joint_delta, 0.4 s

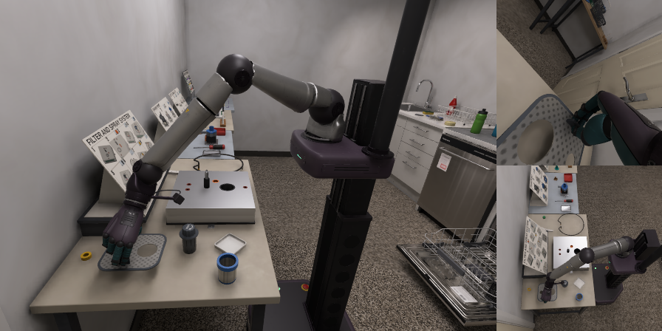R joints -22 74 -7 64 -102 -35 40, 663 292 79, 34 0 -94, -1 100 0, 1, tips 15 37 124, 23 53 126, 5 52 125, -10 43 56, -22 42 50. Torso joints 884. Base. Camera 413 846 589, -11 -91 -40, -99 10 6

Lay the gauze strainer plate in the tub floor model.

R485381468578459465557499t502521492i498488495m500491496r500500500l500500500 B500500500
